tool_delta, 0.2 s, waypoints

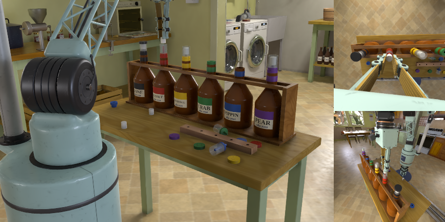R -25 193 1814, 0 100 0, 60 0 -80, 24. Camera 586, -1 32 95, 100 3 0

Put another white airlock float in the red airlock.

R500500502500500500497
